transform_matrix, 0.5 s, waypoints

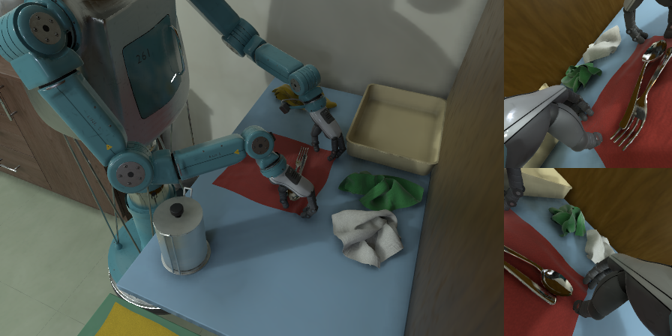R 530 -72 815, 0 0 -100, 100 -5 0, 35, tips 15 21 124, 21 72 125, 4 72 125. L 546 163 815, 0 0 -100, -94 34 0, 35, tips 15 -22 124, 21 -72 125, 4 -72 125. Base. Camera 661 -713 1582, -26 67 -70, 93 37 0
right matrix: 0.053 0.999 0.001 0.530 0.999 -0.053 -0.003 -0.072 -0.003 0.001 -1.000 0.815; gripper: 0.035; thumb: 0.015 0.021 0.124; index: 0.021 0.072 0.125; middle: 0.004 0.072 0.125
left matrix: -0.342 -0.940 0.001 0.546 -0.940 0.342 -0.005 0.163 0.004 -0.002 -1.000 0.815; gripper: 0.035; thumb: 0.015 -0.022 0.124; index: 0.021 -0.072 0.125; middle: 0.004 -0.072 0.125
base: 0.000 0.000 0.000

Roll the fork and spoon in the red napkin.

right matrix: 0.053 0.999 -0.002 0.530 0.999 -0.053 -0.003 -0.072 -0.003 -0.002 -1.000 0.809; gripper: 0.034; thumb: 0.015 0.024 0.124
left matrix: -0.342 -0.940 -0.002 0.546 -0.940 0.342 -0.004 0.163 0.004 0.001 -1.000 0.810; thumb: 0.016 -0.024 0.124; index: 0.020 -0.072 0.125
